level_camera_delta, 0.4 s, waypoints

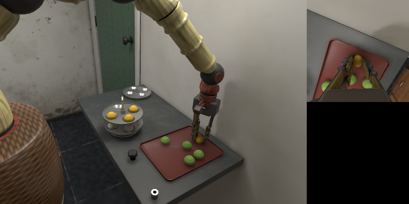R 216 529 671, 0 100 -1, 83 0 -55, 31. Base. Camera 1323, 2 49 87, 100 -4 0

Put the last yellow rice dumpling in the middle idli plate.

R495475505500487501498 B500500500
